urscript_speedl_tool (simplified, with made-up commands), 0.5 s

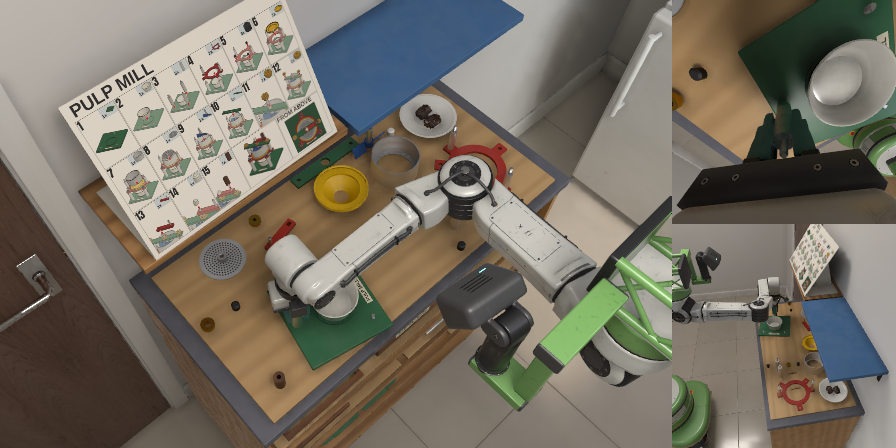R -78 1278 579, 0 100 0, 97 0 24, 23. Base. Camera 1359, 0 85 53, 100 0 0

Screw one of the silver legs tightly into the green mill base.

speedl(in_tool([0.000, 0.000, 0.001, 0.00, 0.00, 2.00]), a=5)
rq_move(255)
set_base([0.000, 0.000, 0.000])
